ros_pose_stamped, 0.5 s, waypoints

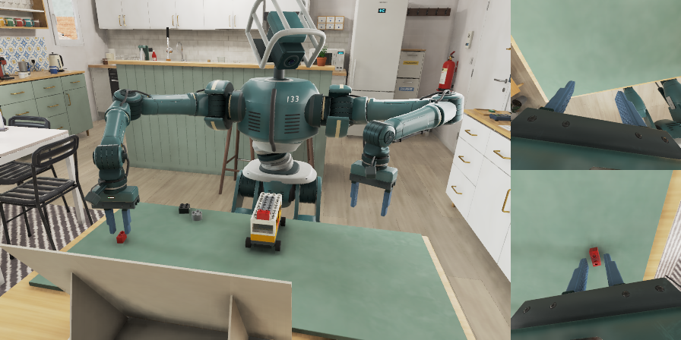R 532 -353 49, 0 0 -100, 20 -98 0, 30. L 359 311 108, -1 1 -100, -44 -90 0, 75. Base. Camera 1256 174 546, -91 -19 -36, -21 98 1
right_pose: {position: {x: 0.5317, y: -0.3535, z: 0.0492}, orientation: {x: 0.995, y: 0.102, z: -0.002, w: 0.002}}
right_gripper: {position: 0.0296}
left_pose: {position: {x: 0.3588, y: 0.3105, z: 0.1079}, orientation: {x: -0.975, y: 0.224, z: 0.004, w: 0.003}}
left_gripper: {position: 0.0749}
base: {forward: 0.0000, left: 0.0000, turn_left: 0.000}

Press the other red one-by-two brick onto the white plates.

right_pose: {position: {x: 0.5316, y: -0.3534, z: 0.0328}, orientation: {x: 0.995, y: 0.103, z: -0.001, w: 0.002}}
